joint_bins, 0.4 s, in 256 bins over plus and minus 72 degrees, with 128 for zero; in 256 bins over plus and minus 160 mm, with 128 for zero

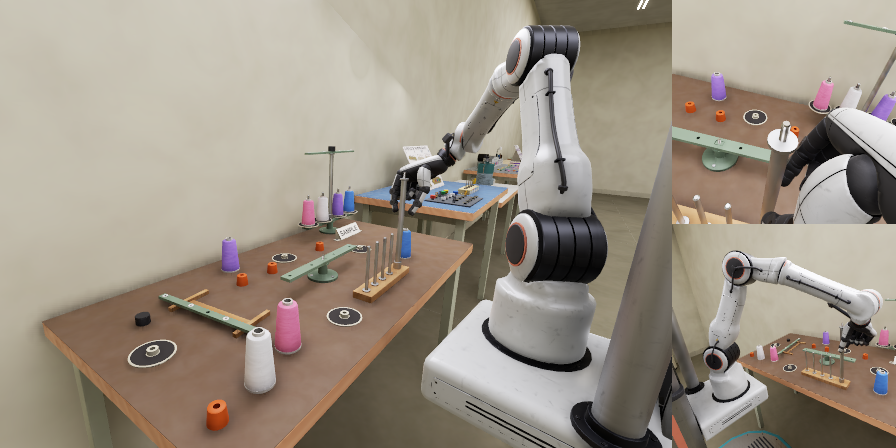R joints 54 21 96 26 78 -90, 514 -313 224, 0 42 -91, 100 0 0, 20, tips 21 38 177, 22 95 178, 9 62 105, -14 57 94, -31 56 84. Torso joints 438. Base. Camera -11 640 458, 62 -73 -27, -76 -65 3

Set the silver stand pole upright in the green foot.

127 130 134 134 121 125 37 128 128 128 128 128 128 128 128 128 128 128 128 128 128 128 128 128 128 128
